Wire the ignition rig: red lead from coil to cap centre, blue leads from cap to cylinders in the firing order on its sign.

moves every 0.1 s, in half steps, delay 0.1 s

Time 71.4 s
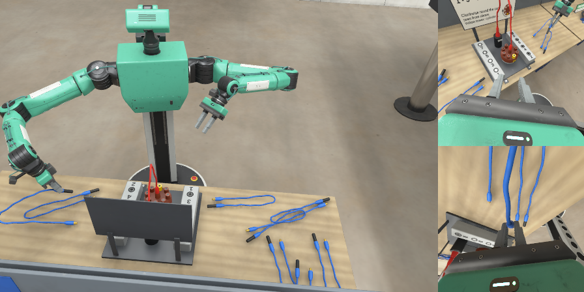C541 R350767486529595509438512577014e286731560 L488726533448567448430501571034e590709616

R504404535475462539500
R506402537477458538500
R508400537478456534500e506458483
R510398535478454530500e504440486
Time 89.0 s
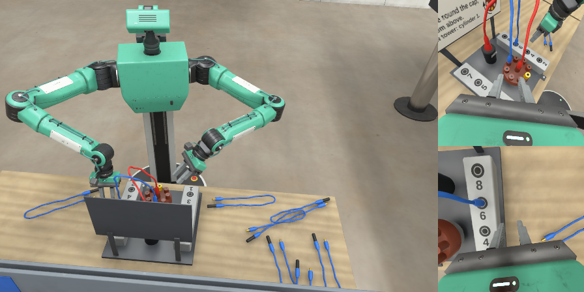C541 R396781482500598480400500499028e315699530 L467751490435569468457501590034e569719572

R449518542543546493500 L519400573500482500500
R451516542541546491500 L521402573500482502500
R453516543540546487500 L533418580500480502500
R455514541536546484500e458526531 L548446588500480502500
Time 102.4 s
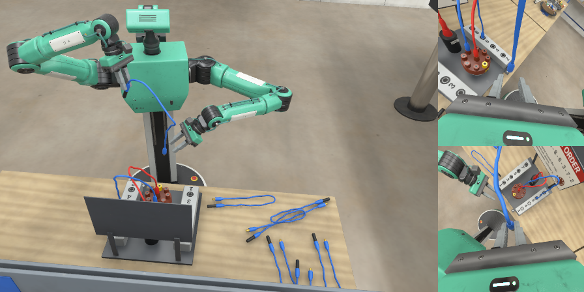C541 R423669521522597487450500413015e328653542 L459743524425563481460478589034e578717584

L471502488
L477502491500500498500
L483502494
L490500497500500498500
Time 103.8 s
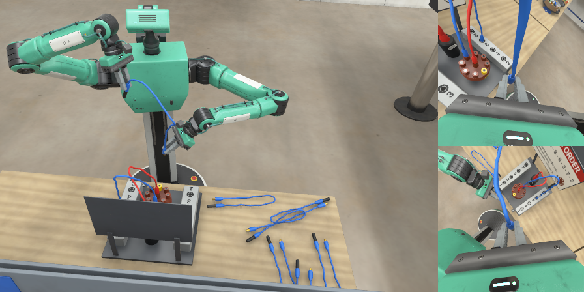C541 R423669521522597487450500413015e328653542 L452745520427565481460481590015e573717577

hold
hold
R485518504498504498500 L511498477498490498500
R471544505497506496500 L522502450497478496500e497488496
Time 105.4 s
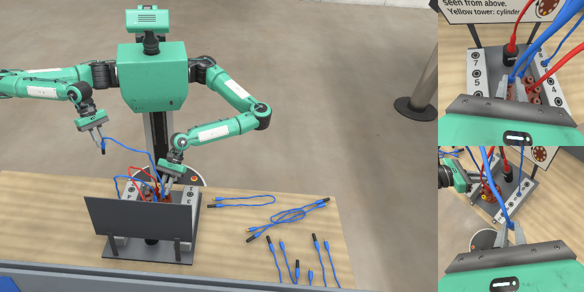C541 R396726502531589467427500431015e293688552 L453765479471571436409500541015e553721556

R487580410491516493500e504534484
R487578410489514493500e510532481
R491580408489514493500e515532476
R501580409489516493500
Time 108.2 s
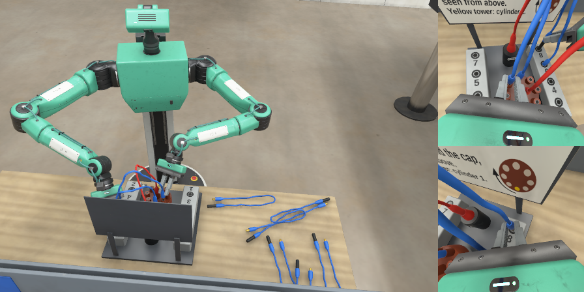C541 R412771449528576442410500456015e319709526 L453766480471570435409501541015e552721556

R502508498 L498506500
R502508500e507502495 L500506500
R500510502e509502495 L502510502
R502510500
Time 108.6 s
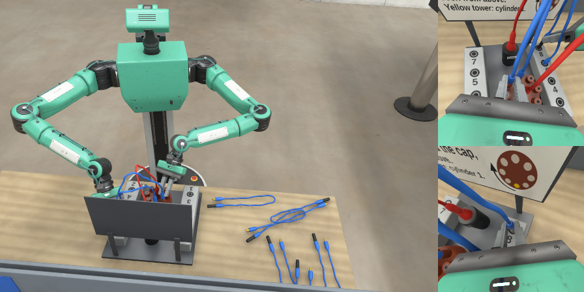C541 R412774448529576441410500456015e319711526 L453768480471570435409500541015e552723556

hold
R502498502
R502498502
hold
hold
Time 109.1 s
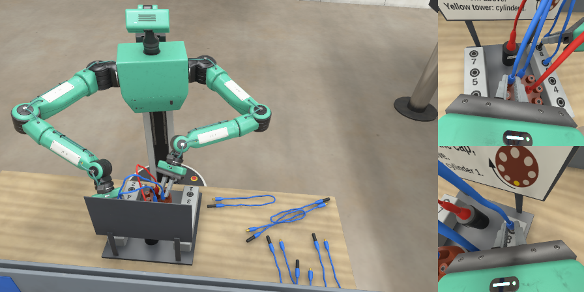C541 R413775448529576441410500456015e319711526 L453768480470570435409500541015e553724557

R502506502 L500510502
R502516502 L502518502
R502530502 L502528502
R502538502 L502532502
R502546502 L502538502
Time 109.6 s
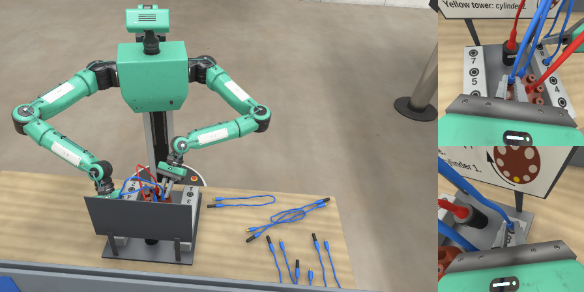C541 R413777448529575441410500456015e319712526 L453770480470569434409501541015e553725557

R502552500 L502546502
R502556502 L500540500
R502566502e517520492 L500540498
R502566500e519516490 L498540496
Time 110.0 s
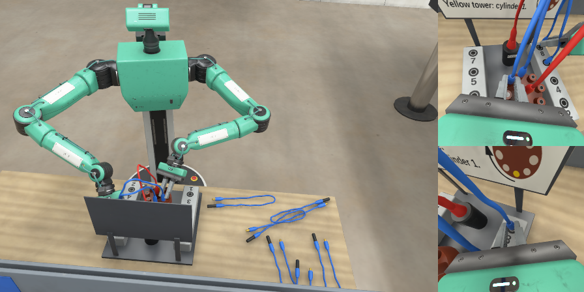C541 R412779449530572438410499456015e319716526 L453771480470567432409501541015e552728557

R504564498 L498538496
R504548497 L500524498
R506538497 L502510500e495486493
R504522498 L502504502
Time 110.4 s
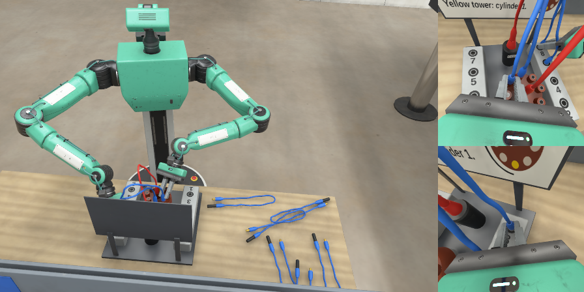C541 R412782448530573439410500456015e320716526 L453771480470567432409501541015e552728557

R502508500 L500500502
R502502502
R504498502
hold
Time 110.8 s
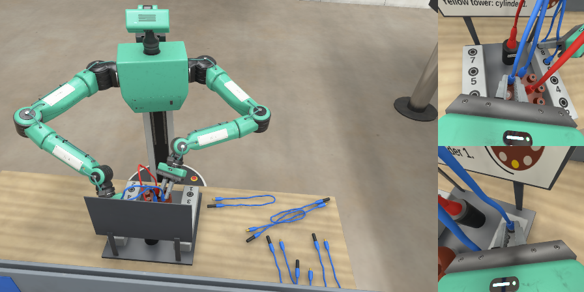C541 R412783448529575440410500456015e320716526 L453771480470569434409500541015e552726557

hold
hold
R504502500
R504508500 L502500502
R504516500
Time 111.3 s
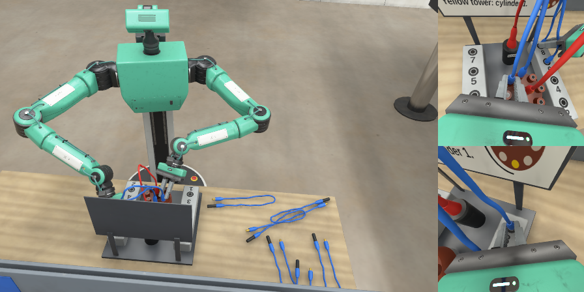C541 R412783448529575441410500456015e320715526 L453771480471570434409500541015e552725557

R504526498
R504534498
R504542498
R504544500
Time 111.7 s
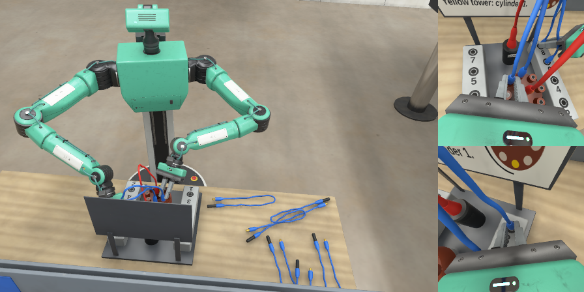C541 R412783448529574440410500456015e320716526 L453771480471569434409501541015e552726556

R502544502
R501542506
R499540506
R502524504
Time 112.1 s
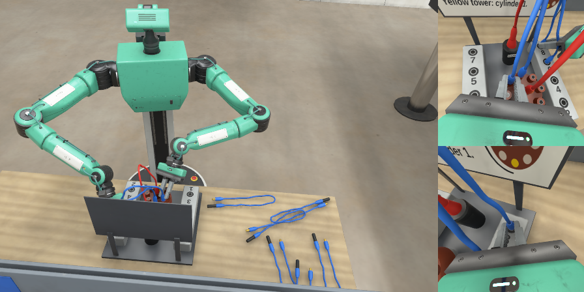C541 R412783448530573439410500456015e319717526 L453771480471569434409501541015e552726556

R504506502e511490493
R504500500
R504496500
hold
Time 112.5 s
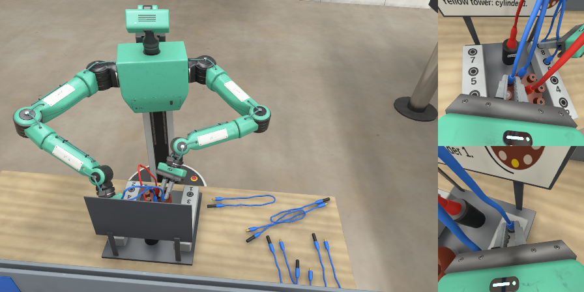C541 R412783448529575441410500456015e320716526 L453771480470570435409500541015e552726557

hold
hold
R504496500502500500510 L502500502500500500510
R504496500502500500507 L502500502500500500507
hold
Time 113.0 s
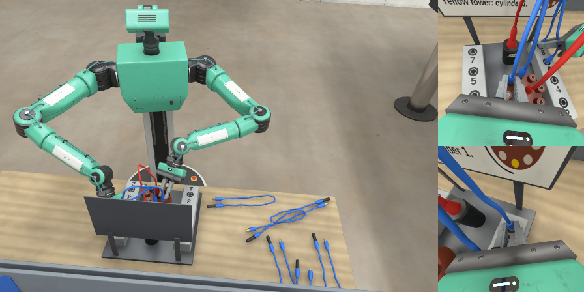C541 R413783448529575441410500456024e320715526 L453771480471570435409500541024e553725557

hold
R497492510 L503492510502498498500
R494480519 L509480523504494498500
R490458533498496500500 L518472536513482495500
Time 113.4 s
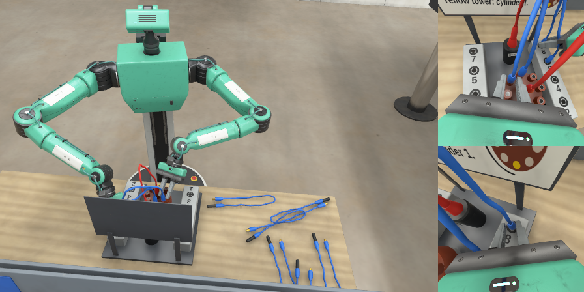C541 R412781450529576441410501456022e319714526 L454770481472571435408500540022e553724557

R488436551498490500500 L524474549523466493500
R488420565498484500512e452460530 L526480551531456492500e475466477
R493412576498478498500e449456536 L522490549537452492500e471468474
R498406580496472498500e449458540 L523496541539452497506
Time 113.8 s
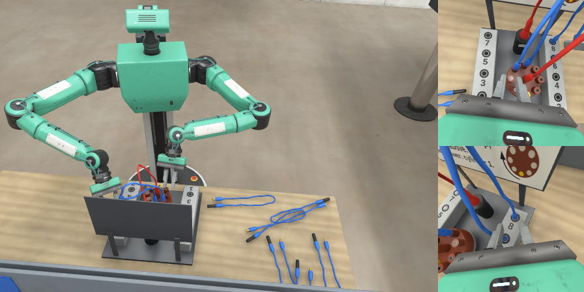C541 R410768460534575443414500449034e311709531 L459766490490582444401500517022e551720555

R500404585496470498500e448462544 L522502539538450499500
R500404585496472498500e452466545 L526504537538450503500
R500404583497472496500e456470545 L526508535537452507500
R500404583498470496500 L533512528537452510500
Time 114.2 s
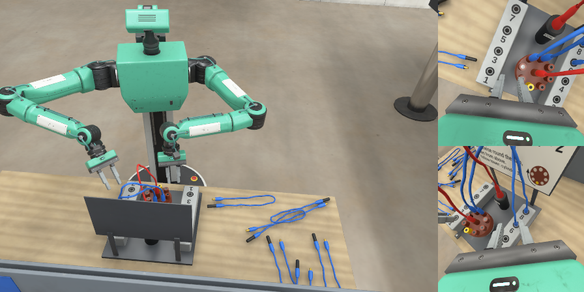C541 R410746480549571450428500430034e298699543 L464767498507596472403500476028e546717551

R500404583498470496500 L540516523535452512500
R500408587498472496500 L548522518534452516500
R495420592497472496500 L555528513532452518500
R488442599498474498500e462498550 L562532505530450522500
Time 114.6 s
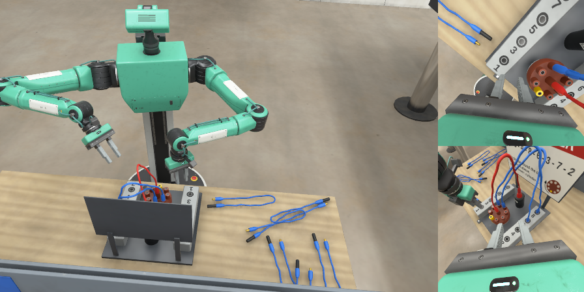C541 R409729495559569458442500418034e292696551 L472771501503600495415500448028e548721553

R480474602498476498500e461508556 L566534502527450523500
R479496592500482498500e461514554 L566534500525452527500
R481508570500488498500 L564534500523452529500
R489510543500492498500 L565534496520452531500
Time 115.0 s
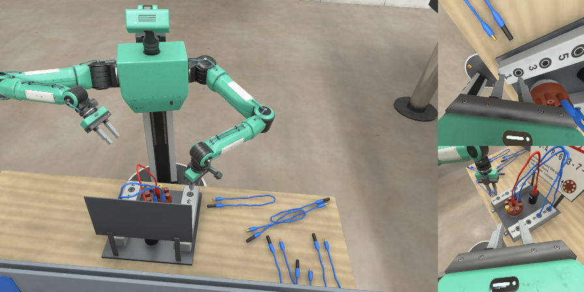C541 R405725516566568467456499410034e282698565 L487779501480597514442500418028e559730563

R498506520 L565534494516452532500e540532551
L563532492514452534500
R502500502 L563532492512452536500
L564532490508450535500
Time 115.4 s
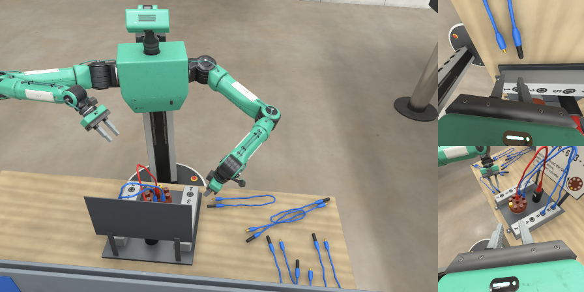C541 R404726518567567468457500410034e281700566 L500786498452586513474500403028e568738575

L564530490504450535500
L558526489500456532500
L545520491499466526500
L529512493498480516500
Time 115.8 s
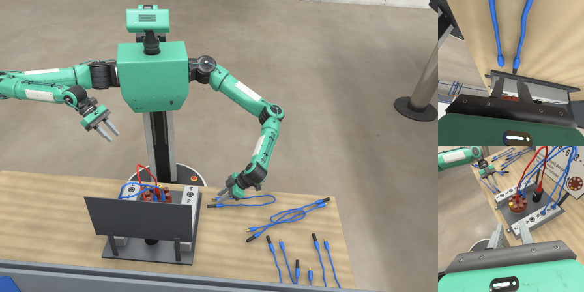C541 R404726518567567468457500410034e281700567 L511791496433574498503500400028e573743586

hold
L502498500500498502500
hold
hold
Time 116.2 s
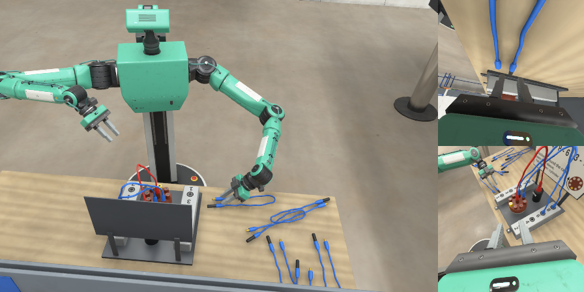C541 R404726518567567468457500410034e281700566 L514792495429570493509500400028e574745589

hold
L494510499
R500498502 L488520497
L484530498
L486532500498498500500
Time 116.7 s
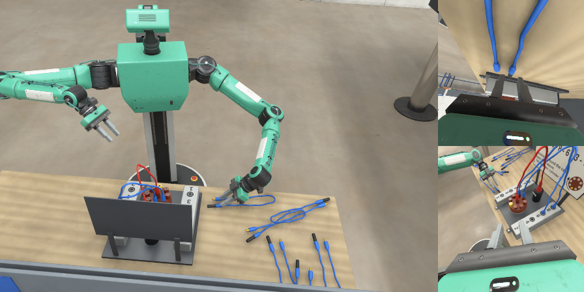C541 R404726518567567468457500410034e281700566 L513795494429570494509500400028e573746589

L490528503e495508495
L496518503
L498508502
hold
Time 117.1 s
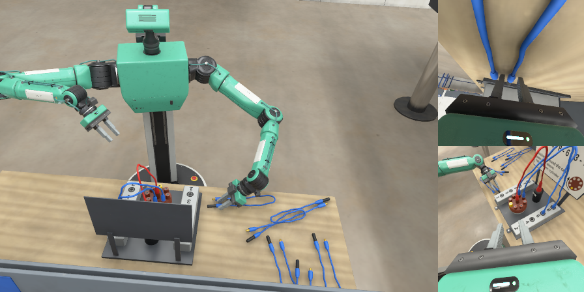C541 R404726518567567468457500410034e281700566 L511801494429570492510499401028e572748588

hold
hold
L502500502500500498500
L502502502500502496472
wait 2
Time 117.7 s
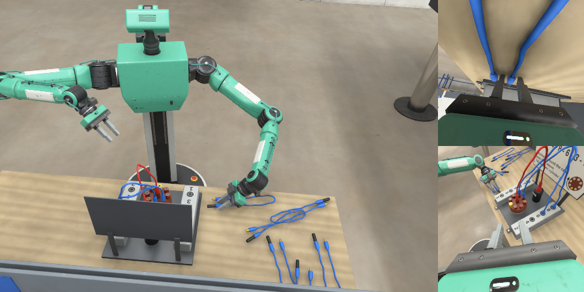C541 R404726518567567468457500410034e281700566 L511802494430571493509500400016e572748588

hold
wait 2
L504484502501500492500
L505468505502500484500
L507456507503500476500
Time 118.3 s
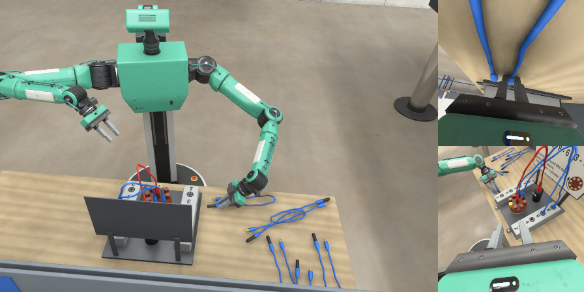C541 R404726518567567468457500410034e281700566 L511800494433574494509500400015e573746587

L509454511503500472500
L512446514504502468500
L514438516503504462500
L518430518501506456500
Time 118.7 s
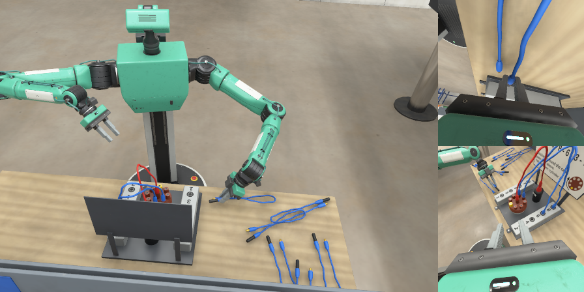C541 R404726518567567468457500410034e281700566 L513791496447585495509500400015e575739586

L522420521500508450500
L525412523497512445500e501434478
L527406525495516441500e497430475
L529404528493522441500e495432477
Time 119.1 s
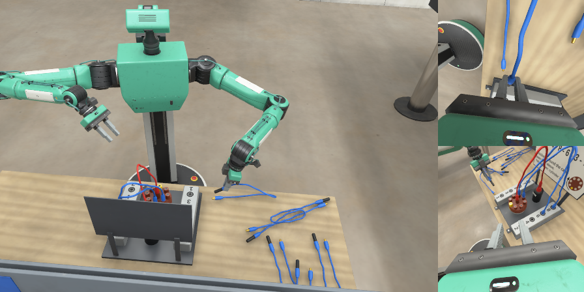C541 R404726518567567468457500410034e281700566 L518775500479598496503496400015e576726583

L529402530491528441500e496434483
L531398530489538442500
L529396528489544444500
L527394527490550448500e507432513
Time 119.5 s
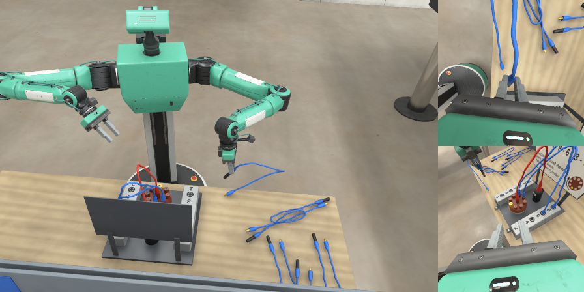C541 R404726518567567469457500410034e281700566 L524755506520597487480492402015e576712581

L525394527492556453500e509420525
L525394527493560457500e514432538
L523396529497562461500e518452549
L519396526500564466500
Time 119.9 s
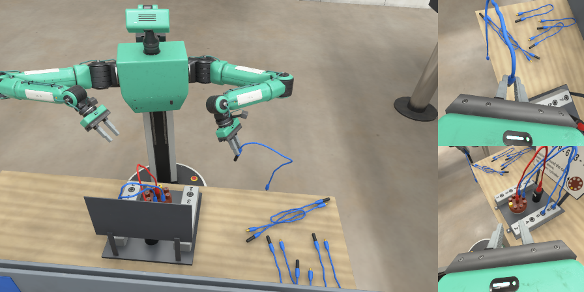C541 R404726518567567468457500410034e281700566 L529733511544584467441499419015e578698586

L517396526502566468500
L515398528503566472500
L513398528507568477500
L511400529510570481500
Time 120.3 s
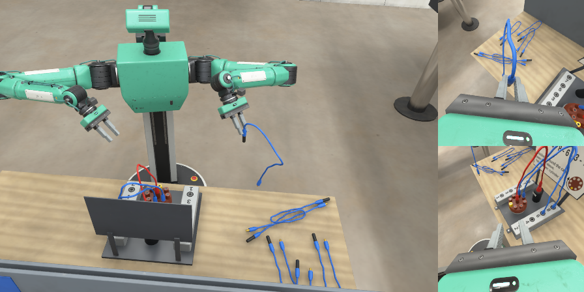C541 R404726518567567468457500410034e281700566 L533712516541574447412516455015e583692599

L509404529512570483500e515488560
L502408531514572486500e510486550
L492412531517574490500
L480420532521574492500
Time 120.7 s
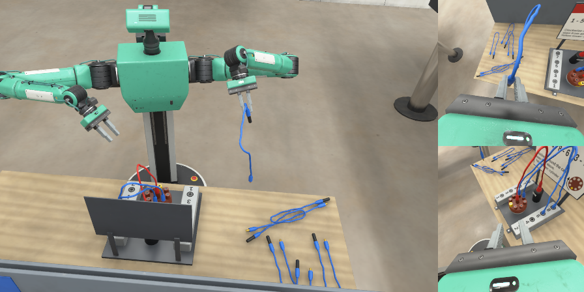C541 R404726518567567468457500410034e281700566 L535692522521575437405530504015e587690612

L466428530521572494500
L450440530522570499500
L436448531526568501500
L420458531526564503500e472462446
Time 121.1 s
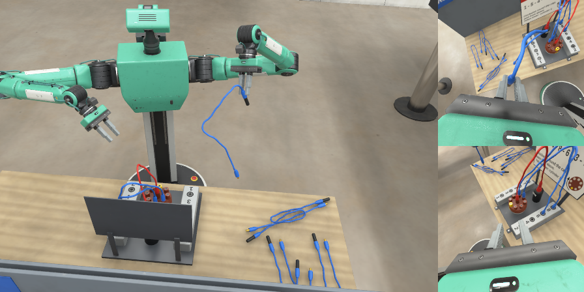C541 R404726518567567468457500410034e281699566 L528676528492584446422529556015e585686610

L406466529526560503500e467460440
L394474526522554503500e460462431
L383480522520548502500e453464424
L377490519518538502500e449466425
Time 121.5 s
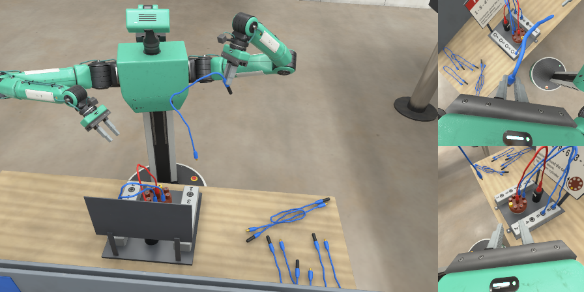C541 R404726518567567468457500410034e281699566 L510669534473592471454514588015e578677598

L377494517516532502500e444468427
L383496516512526501500e443468435
L393498515508520501500
L410498511504512502500
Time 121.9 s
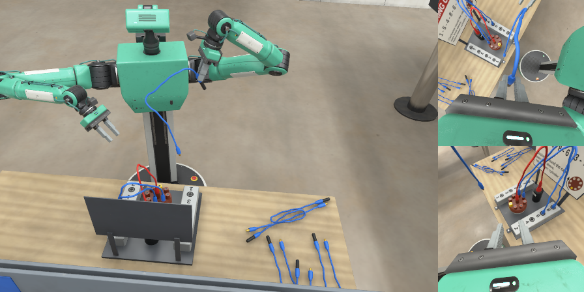C541 R404726518567567468457500410034e281700566 L484668537467594489477503597015e567670583

L424498509504508502500
L441498507
L453498506
L469498506
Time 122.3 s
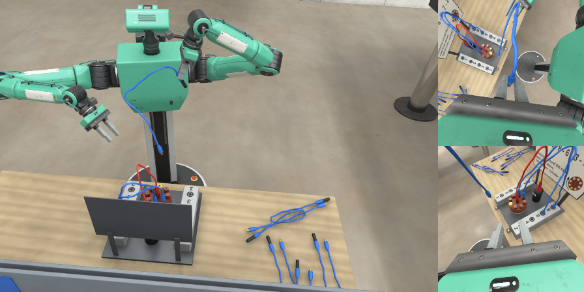C541 R404726518567567468457500410034e281700566 L467668539466594495483500599015e557666575

L481498506e490492497
L492498503
hold
hold
